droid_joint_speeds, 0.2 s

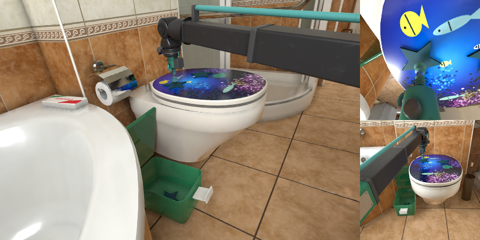R joints -75 95 239 228 0 -95 -6, 298 909 472, 0 0 -100, 99 -17 0, 40. Torso joints 79. Camera -355 414 735, 70 53 -47, 56 -82 -9

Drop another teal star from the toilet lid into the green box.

[0.00, -0.05, -0.002, -0.001, 0.00, 0.05, 0.00, 1.00, 0.000]
